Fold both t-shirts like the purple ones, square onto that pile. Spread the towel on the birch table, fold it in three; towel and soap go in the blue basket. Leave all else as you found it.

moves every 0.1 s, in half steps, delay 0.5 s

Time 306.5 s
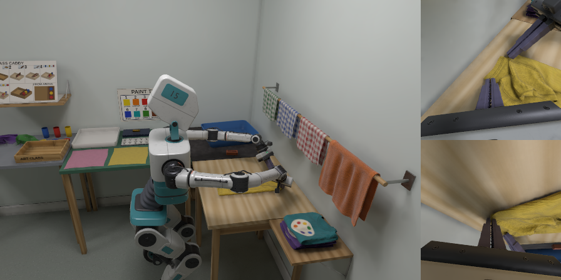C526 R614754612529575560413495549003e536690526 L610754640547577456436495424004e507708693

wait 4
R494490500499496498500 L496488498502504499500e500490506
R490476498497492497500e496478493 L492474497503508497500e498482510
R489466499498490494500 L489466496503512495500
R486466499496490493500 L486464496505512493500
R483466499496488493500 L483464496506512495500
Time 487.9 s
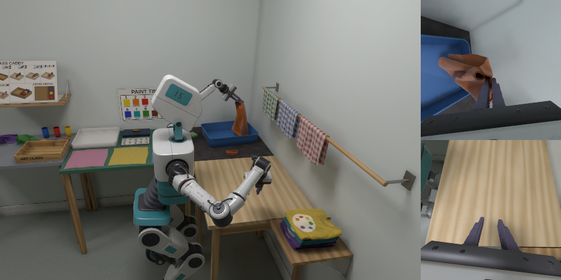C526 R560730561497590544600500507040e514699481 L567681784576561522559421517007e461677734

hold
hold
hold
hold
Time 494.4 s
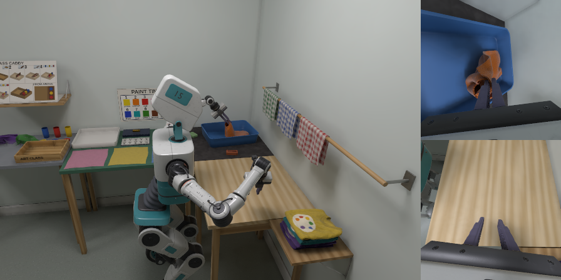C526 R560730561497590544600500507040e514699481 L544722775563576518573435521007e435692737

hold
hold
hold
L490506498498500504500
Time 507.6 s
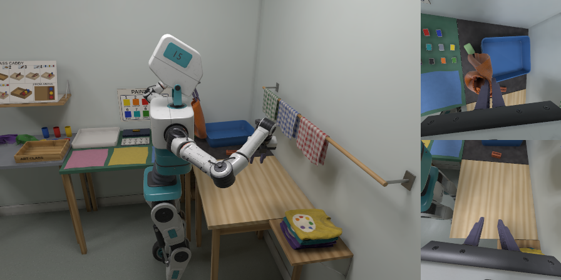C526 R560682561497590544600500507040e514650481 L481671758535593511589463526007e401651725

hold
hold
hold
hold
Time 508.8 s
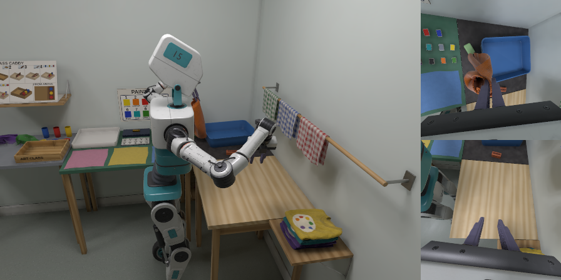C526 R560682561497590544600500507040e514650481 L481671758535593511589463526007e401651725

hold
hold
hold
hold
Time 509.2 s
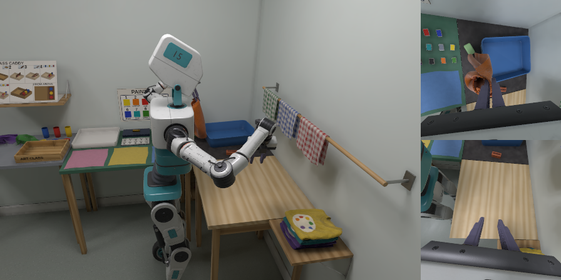C526 R560682561497590544600500507040e514650481 L481671758535593511589463526007e401651725

L503502500
L507518502498500504500
L514534504496500511500
L522538507498500513500
L529536509496500511500
L535532510496500511500
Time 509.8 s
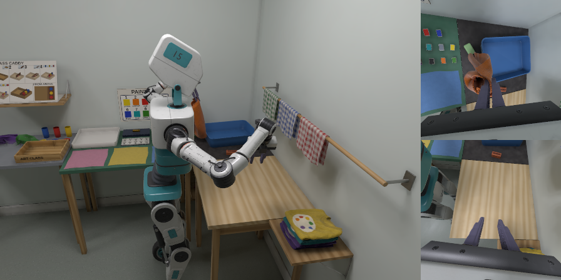C526 R560682561497590544600500507040e514650481 L481671758535593511589463526007e401651725

L542532512496500511500
L546530514498500513500
L546528514499500511500
L544528512498500510500
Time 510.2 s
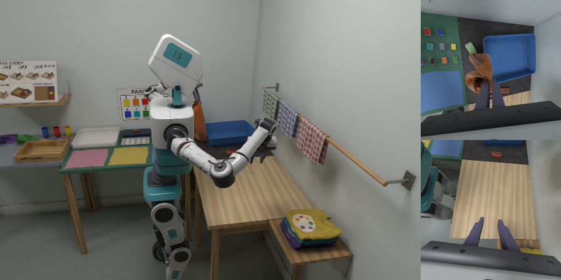C526 R560682561497590544600500507040e514650481 L484677759529595509591470527007e404650727

L543530513498500510500
L544530515
L546528514
L543528513
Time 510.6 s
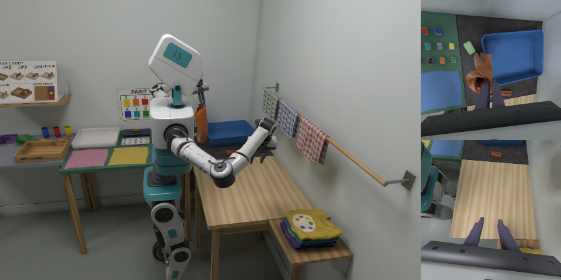C526 R560682561497590544600500507040e514650481 L493684761520598506594479527007e415647732

L543528513502500496500
L543528513
L543526513
L543526513502500499500
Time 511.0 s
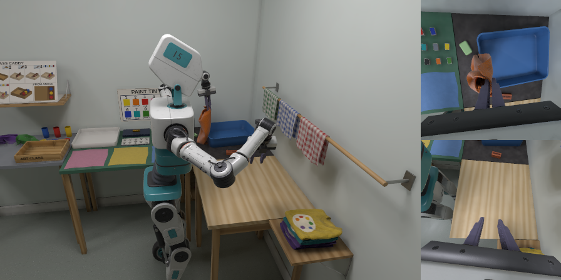C526 R560682561497590544600500507040e514650481 L503691764514599504595486528007e426645736

L542524512
L540522510
L539520512502500496500
L539518512503500492500
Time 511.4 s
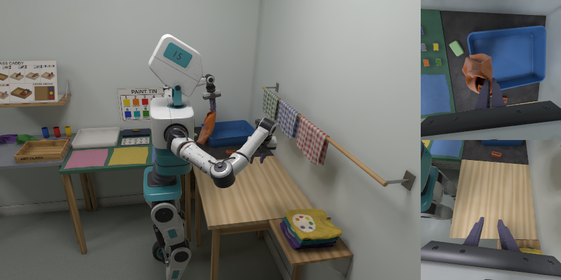C526 R560682561497590544600500507040e514650481 L513697767515599504595484528007e434646737

L536516511505500488500
L536514511505500485500
L535512510504500486500
L535510510504500486500
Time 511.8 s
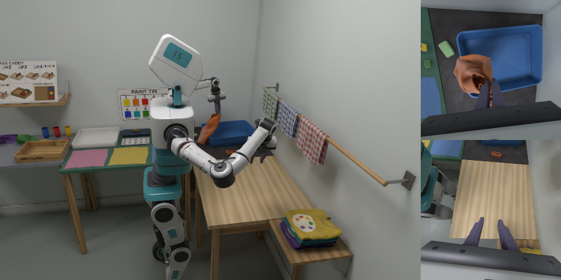C526 R560682561497590544600500507040e514650481 L522703769516599505595484528007e443646738

L532512510504500486500
L529510509504500486500
L528508508504500486500
L526506506504500489500
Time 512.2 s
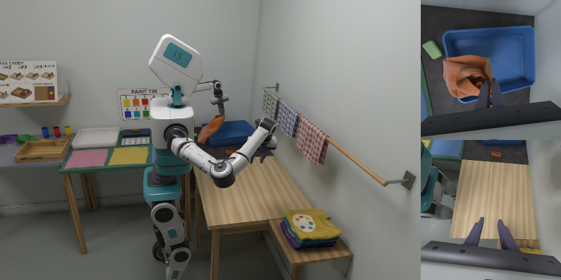C526 R560682561497590544600500507040e514650481 L530707772523597507593476527007e445647738

L522506507502500490500
L514504504502500493500
hold
hold
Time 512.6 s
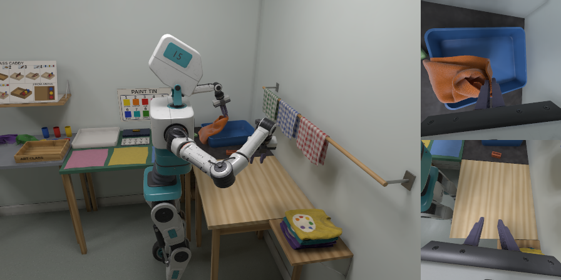C526 R560682561497590544600500507040e514650481 L537709774533594510590466526007e446648738

hold
hold
R500504500 L500504500
R500516500e500516500 L500514500e498508501
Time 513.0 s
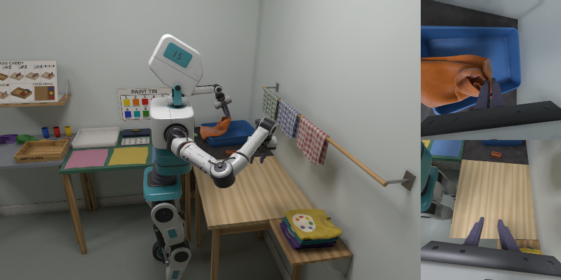C526 R560682561497590544600500507040e514650481 L542711775539591511588459526007e447649738

R500532500e499530498 L500530500e500522500
R500546500e499538498 L500544500e500534500
R500544500e499540498 L500546500e500538500
R500540500e500540500 L500542500e500540500
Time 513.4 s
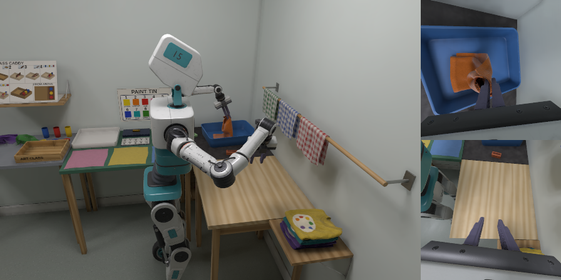C526 R560682561497590544600500507040e514650481 L542711775539591512588459526007e446649738

R500536500e500538500 L500536500e500540500
R500536500e500538500 L498536501e500538500
R500536500e500536500 L500534500e500536500
R500536500e500536500 L500536500e500536500
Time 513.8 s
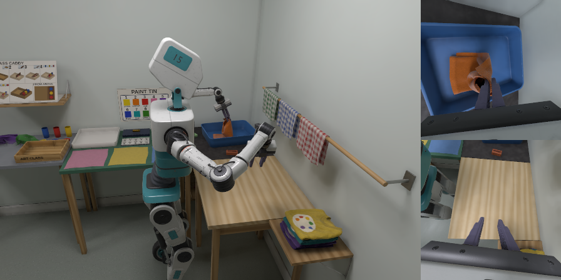C526 R560689561497590544600500507040e514656481 L542717775539591512588459526007e446653738

R500528500e501534502 L500530500e500534500
R500516500e504524502 L500516500e500526500
R500504500
hold
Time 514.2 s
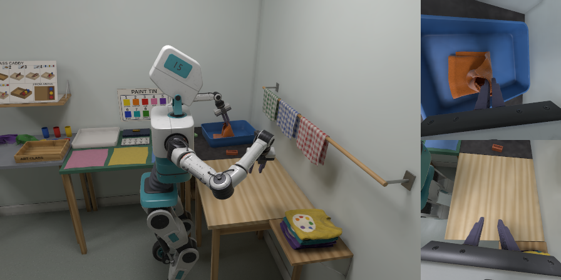C526 R560697561497590544600500507040e513665481 L542726775539591512588459526007e446662738

hold
hold
hold
L503500500
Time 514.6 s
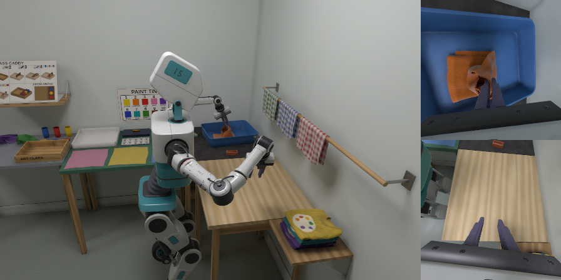C526 R560703561497590544600500507040e514671481 L542732775539591512588459526007e446669738

L511502504502500496500
L519502507502500493500
L523504509503500492500
L528506511502500490500
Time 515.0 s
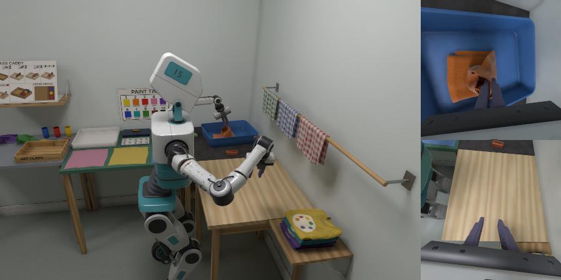C526 R560703561497590544600500507040e514671481 L542732775539591512588459526007e446669738

L532508512504500489500
L536510514505500488500
L536510514504500486500
L536512514504500486500
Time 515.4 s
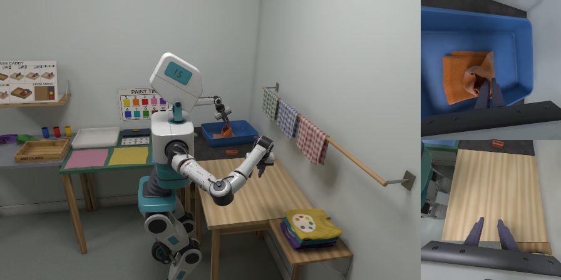C526 R560703561497590544600500507040e514671481 L545732776542590512586456525007e447669738

L539514514504500486500
L537514516502500487500
L537516516504500489500
L537518516504498489500
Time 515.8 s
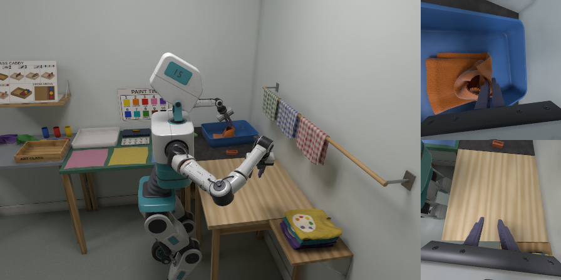C526 R560703561497590544600500507040e514671481 L552734779549586515582448524007e450671737

L536518514504498489500
L532520512504500489500
L529520512504500489500
L528522511503500492500
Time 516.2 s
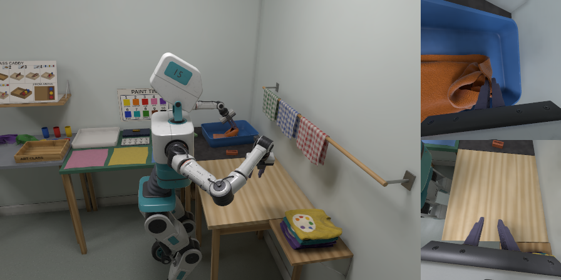C526 R560703561497590544600500507040e514671481 L560737782557580516577440523006e455673737

L522522507502500493500
L518522506502500493500
L515520505503500495500
L513518502
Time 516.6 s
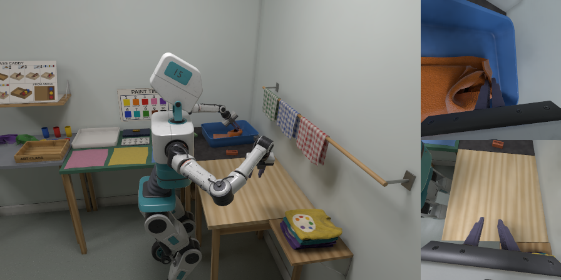C526 R560703561497590544600500507040e514671481 L568742785563575518572434521006e461677735

L505512503
hold
hold
hold
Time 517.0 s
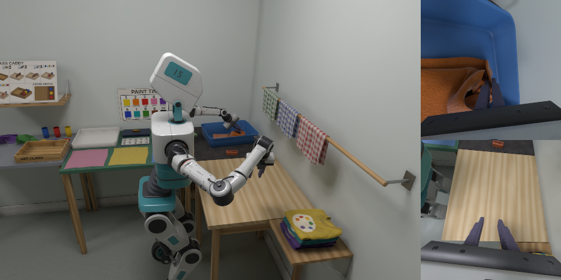C526 R560703561497590544600500507040e514671481 L573747787567571519569430520006e466681733

L503496500500500500508
L507494502500500497516
L508492503
L510494502502500496518
L515492503502500493500
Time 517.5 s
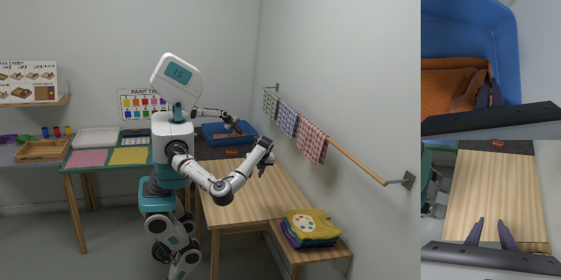C526 R560703561497590544600500507040e514671481 L574749787568571520568430520006e468683732

L517494504502500493500
L521496506502500490500
L524498506504500486500
L525502508504500486500
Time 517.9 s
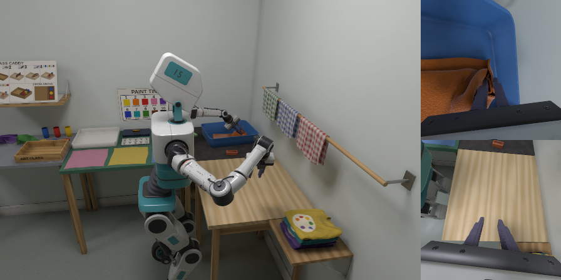C526 R560703561497590544600500507040e514671481 L575747788569570520567429520024e469683732

L526506509505500488500
L525508508504500489500
L522504507502498490500
L518492506
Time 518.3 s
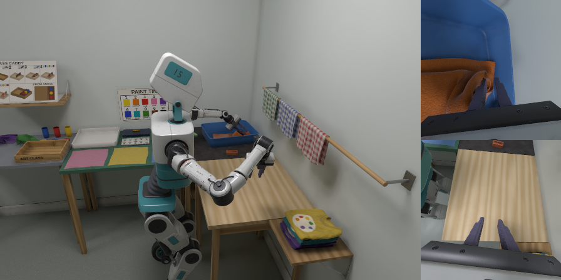C526 R560703561497590544600500507040e514671481 L579746789573565521562424518024e471685731

L514476504502500499497
L501458502501500502497
L487448498500500503496e457460536
L480450496498500504500
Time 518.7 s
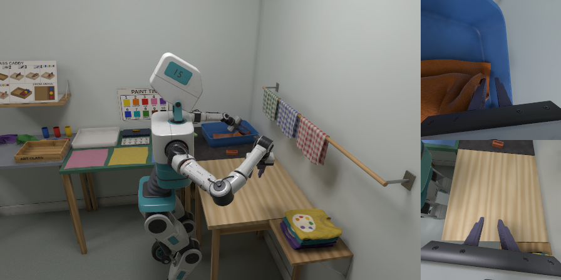C526 R560703561497590544600500507040e514671481 L585747790579557522555418516024e476690727

L481458493495498504500
L484470493490494503500
L486480496484488500500
L488484495480486498500
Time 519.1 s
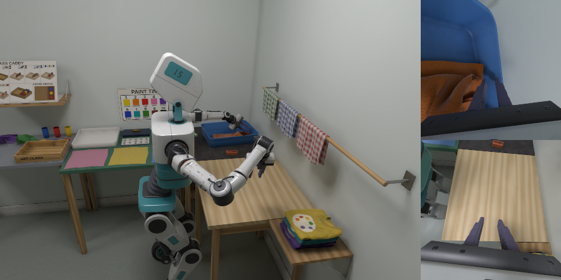C526 R560703561497590544600500507040e514671481 L586741791579556523554417516021e478688726

L486486496479484497497
L487486498479484497500
L490486498479484497500
L490488495477482498500
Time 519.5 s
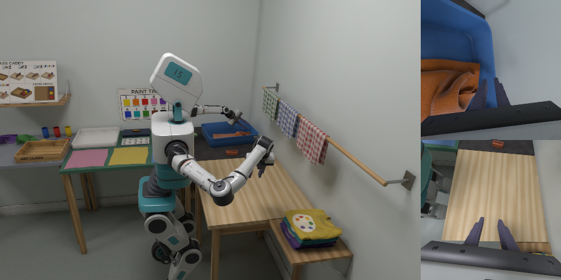C526 R560703561497590544600500507040e514672481 L582732790577560523555420522020e470680732

L489488496477482498500
L490490498477482498500
L490492498476480497496
L492496497476480497500
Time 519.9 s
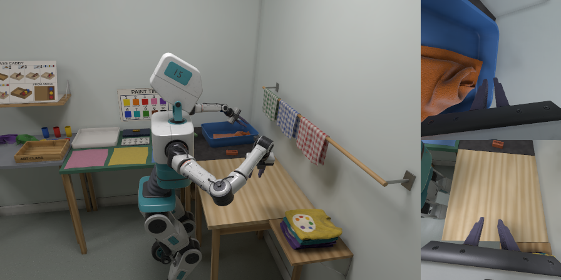C526 R560703561497590544600500507040e514672481 L580729789575562523550424541017e466677734

L492496497476482499500
L492496497476482499500
L492498497476480497500
L490502498478478495500
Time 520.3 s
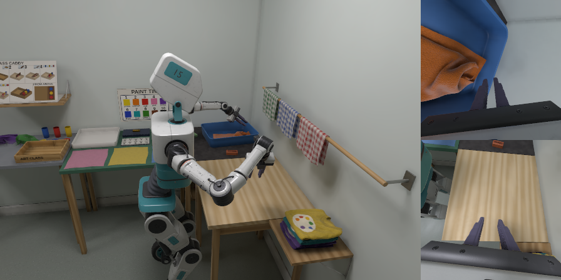C526 R560703561497590544600500507040e514672481 L577727788573565523541432561013e464675735

L490502498478478495497
L493500498478480495500
L495500497478480495496
L493500498479480494500
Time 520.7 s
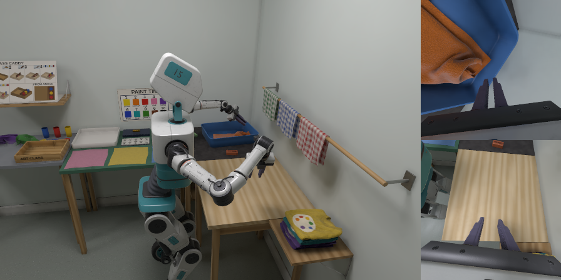C526 R560703561497590544600500507040e514672481 L576726787571568521530445578013e464673735

L493502498479480494500
L492502499480480496500
L493502498480480496500
L495502497480482496500
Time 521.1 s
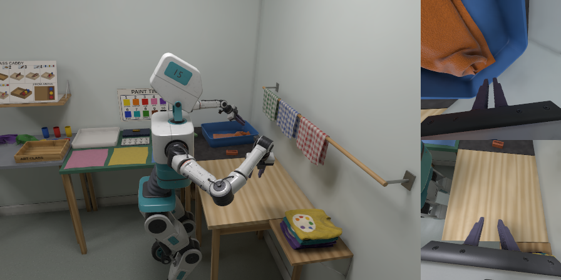C526 R560703561497590544600500507040e514672481 L574726787570569521515458590013e462673735

L496504498482482497503
L496504498483482496503
L496504498483484496503
L494504500485486497496
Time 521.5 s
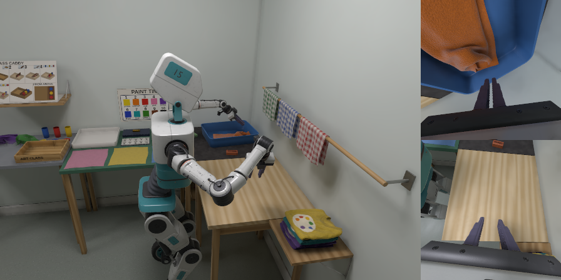C526 R560703561497590544600500507040e514672481 L572726787569569521498473596009e461673736

L497504500486486496500e498490501
L497506500486486496500
L497504500487488498500
hold
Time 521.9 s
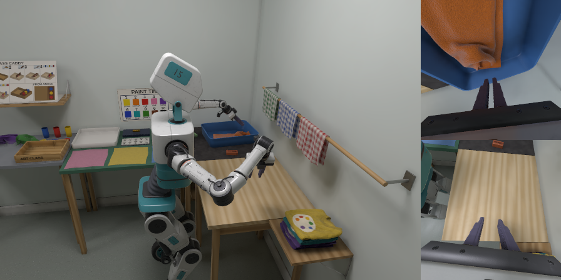C526 R560703561497590544600500507040e514672481 L571727786568570521484487598012e460672736

L500502500497498500500
hold
hold
L492500497500500503515
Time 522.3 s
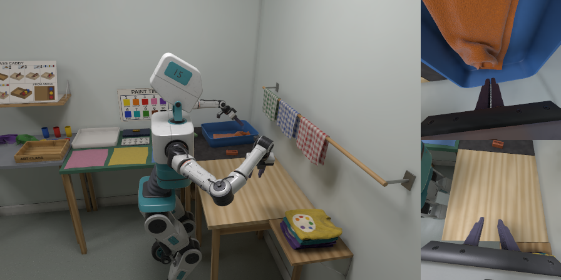C526 R560703561497590544600500507040e514672481 L570728786568571520474498596004e459671736

L485500495500500506536
L478500493498500507500
L475500492498500510540
L472498492496500511530
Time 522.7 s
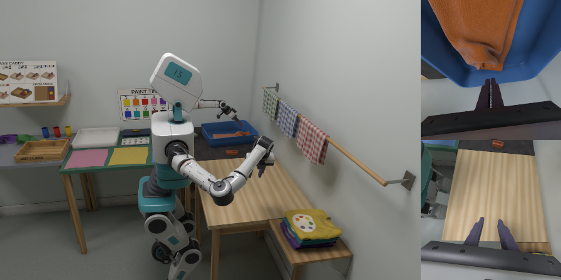C526 R560703561497590544600500507040e514672481 L570729786568571520472501596004e460671736

L469500492496500511533
L471500491496500511500
L475500492498500510515
L478500493497500508500
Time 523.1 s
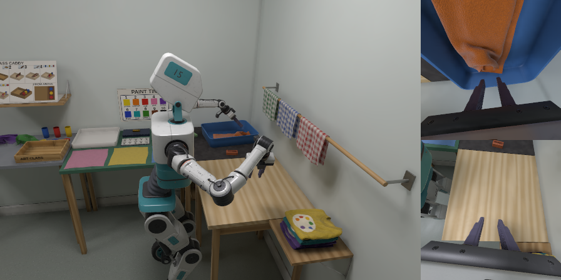C526 R560703561497590544600500507040e514672481 L566729785564574519472500596045e457671736

L482500494498502507500
L490500498
L497500500498500501500
hold
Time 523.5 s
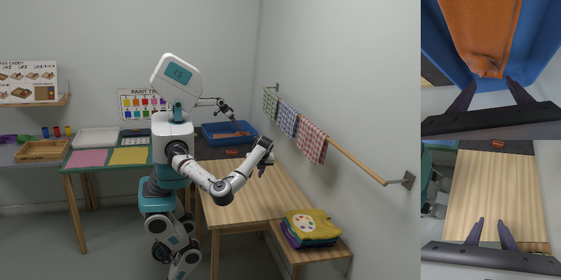C526 R560703561497590544600500507040e514672481 L560728783558579517471500596096e454669737

hold
L508500501502500499493
L518500503502502496481
L525502508502502496500
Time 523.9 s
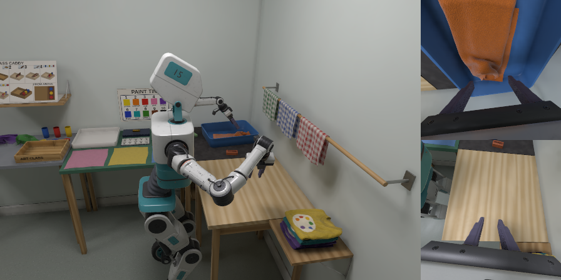C526 R560703561497590544600500507040e514672481 L557728782555582516472500596100e453669737

L528504508502502496481
L531506508502504493500
L532506510502504493484
L533508508502504493500
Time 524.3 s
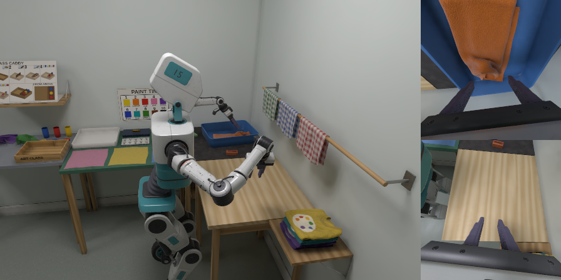C526 R560703561497590544600500507040e514672481 L558728782556581516472500596096e453669737

L532510507502504490482
L531514508502504490500
L529514507503504492490
L528518505503502492500
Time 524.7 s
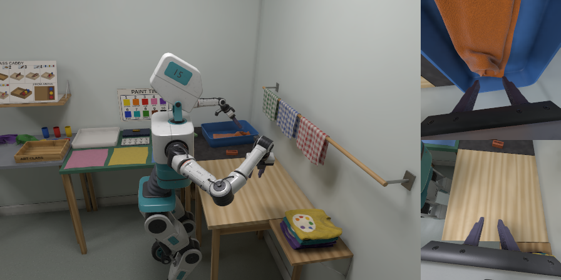C526 R560703561497590544600500507040e514672481 L564729784560579515475500597056e459670736

L525522505502502493491
L524528506502502493500
L522534505502502493495
L517536504500500494500
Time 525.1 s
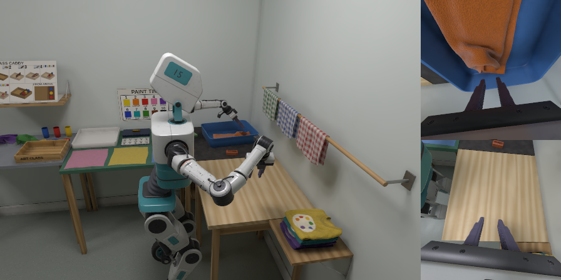C526 R560703561497590544600500507040e514672481 L572732786565575514478501598023e465673734

L513534502502500496495
L507532502502500496500
L503530500
L500528500
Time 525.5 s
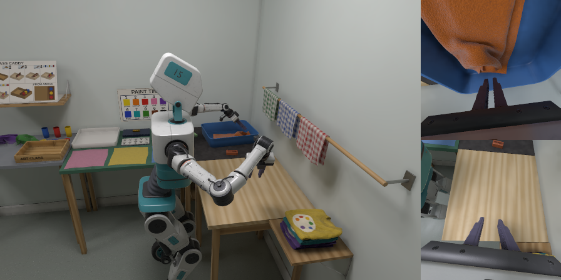C526 R560703561497590544600500507040e514672481 L577737787569571514480500598005e471677732

L502524499
L500522500
L498516501
L500510500
